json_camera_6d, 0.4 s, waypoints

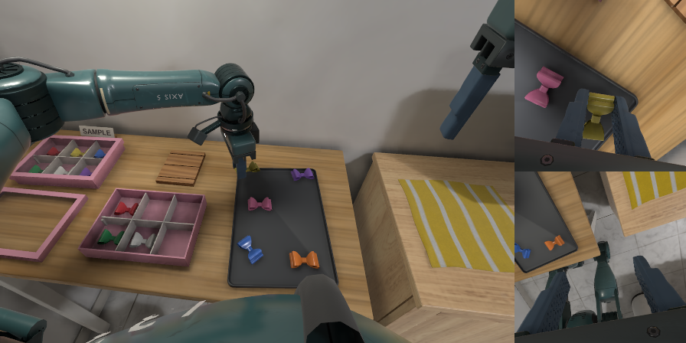R 252 -44 268, 0 69 72, 98 16 -15, 68. L -43 -7 591, 0 69 73, -34 -68 65, 25. Base. Head 12 46. Camera 493, 0 -69 -72
{"right": {"position": [0.252, -0.044, 0.268], "rotation": [0.215, -0.705, 0.676, 0.977, 0.156, -0.148], "gripper": 0.068}, "left": {"position": [-0.043, -0.007, 0.591], "rotation": [-0.941, 0.243, -0.234, -0.337, -0.683, 0.648], "gripper": 0.025}, "base": [0.000, 0.000, 0.000], "head": [0.216, 0.806]}

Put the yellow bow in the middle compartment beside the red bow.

{"right": {"position": [0.252, -0.044, 0.268], "rotation": [0.215, -0.705, 0.676, 0.977, 0.155, -0.149], "gripper": 0.068}, "left": {"position": [-0.181, 0.029, 0.555], "rotation": [-0.999, 0.036, -0.036, -0.051, -0.715, 0.697], "gripper": 0.025}, "base": [0.000, 0.000, 0.000], "head": [0.216, 0.806]}
